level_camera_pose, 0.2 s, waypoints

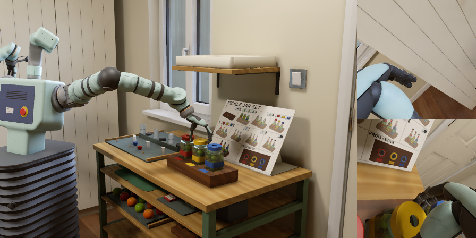R 89 378 1465, -1 100 -1, 96 0 -29, 62, tips 13 2 104, 20 77 105, 5 76 105. L -978 179 2128, 1 100 0, 61 -1 -79, 81, tips 13 10 103, 18 -89 104, 3 -90 105. Base. Camera 525, 0 19 98, 100 1 0
R522594616499600499596500471062t500500500i500500500m500500500 L256545782501600500561499421081t500500500i500500500m500500500 B500500500

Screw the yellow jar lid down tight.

R523594616500600500600500496053t500505500i500495500m500495500
